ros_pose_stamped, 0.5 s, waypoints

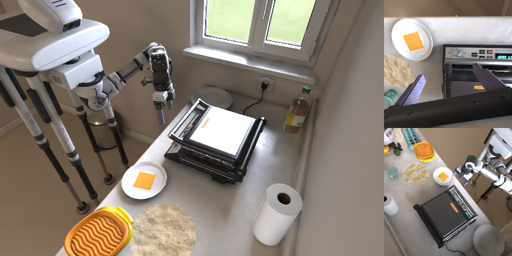R 625 29 263, 8 -6 -99, -23 97 -8, 100. Camera 1064 -603 880, -33 66 -68, 89 45 1
pose: {position: {x: 0.6255, y: 0.0295, z: 0.2629}, orientation: {x: -0.117, y: 0.992, z: -0.035, w: 0.038}}
gripper: {position: 0.1005}

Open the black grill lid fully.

pose: {position: {x: 0.6195, y: 0.0410, z: 0.2323}, orientation: {x: -0.400, y: 0.899, z: -0.126, w: 0.127}}
gripper: {position: 0.0753}
